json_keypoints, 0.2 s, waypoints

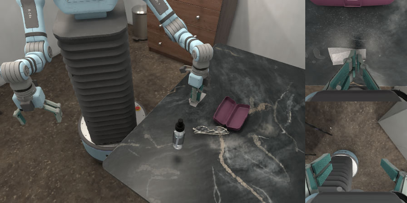R 455 -211 809, 0 0 -100, 0 -100 0, 120. L 394 413 765, 0 0 -100, 72 -69 0, 2. Camera 1059 118 1449, -70 11 -71, 17 99 -1
{"right": {"points": [454.9, -211.4, 928.9, 454.8, -141.5, 808.9, 454.8, -281.5, 809.0]}, "left": {"points": [393.5, 413.0, 885.2, 401.5, 405.3, 765.2, 385.7, 420.5, 765.2]}}

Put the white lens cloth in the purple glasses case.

{"right": {"points": [454.5, -211.8, 929.1, 454.6, -141.8, 809.1, 454.5, -281.8, 809.1]}, "left": {"points": [379.3, 428.0, 897.0, 388.5, 419.2, 777.0, 370.3, 436.5, 777.0]}}
